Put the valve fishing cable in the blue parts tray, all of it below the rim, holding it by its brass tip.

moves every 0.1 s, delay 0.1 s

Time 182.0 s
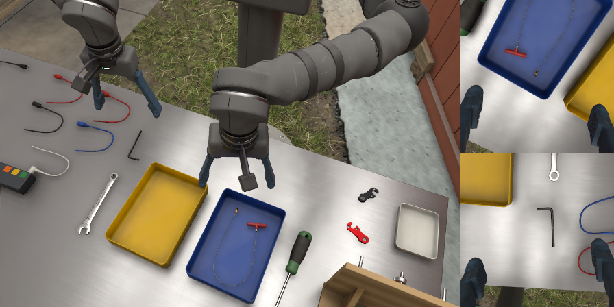C557 R442648382500600500401500517124e397594451 L505652337500600500400500502124e575591382

done
